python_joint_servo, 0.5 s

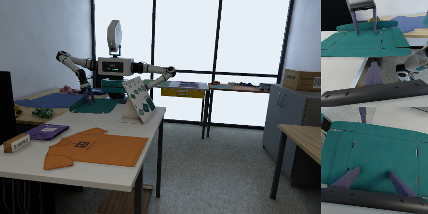R joints 111 38 -124 108 -64 50 -43, 423 -96 18, -4 34 -94, 99 13 0, 110. L joints 82 83 -125 135 -71 10 -58, 311 126 -16, 28 -78 -56, -94 -33 0, 0. Torso joints 333. Base. Camera 2278 708 480, -96 -11 -24, -12 99 4
right.servo_j([1.944, 0.663, -2.166, 1.883, -1.125, 0.876, -0.743])
right.gripper.move(0.110)
left.servo_j([1.437, 1.456, -2.189, 2.361, -1.247, 0.177, -1.004])
left.gripper.move(0.000)
torso.move(0.333)
base.move(0.000, 0.000, 0.000)

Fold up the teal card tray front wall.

right.servo_j([1.927, 0.658, -2.173, 1.877, -1.136, 0.862, -0.753])
left.servo_j([1.401, 1.404, -2.129, 2.391, -1.653, 0.167, -0.553])
